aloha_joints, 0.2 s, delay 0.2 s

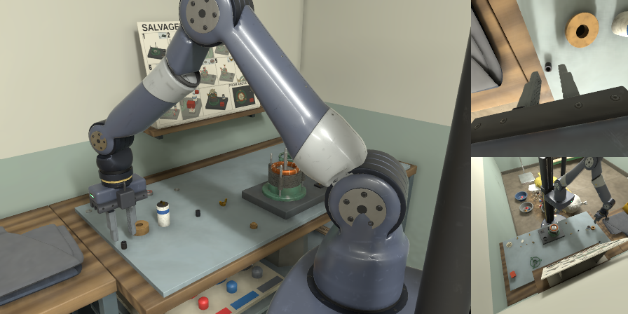R joints -5 49 79 0 52 25, 559 43 55, 0 0 -100, -33 -94 0, 31. Torso joints 534. Base. Camera -30 577 514, 46 -82 -35, -87 -49 0
[-0.086, 0.855, 1.386, -0.002, 0.899, 0.428, 0.28, 0.534, 0.000, 0.000, 0.000]

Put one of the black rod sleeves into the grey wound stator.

[-0.087, 0.903, 1.383, -0.002, 0.854, 0.430, 0.28, 0.534, 0.000, 0.000, 0.000]
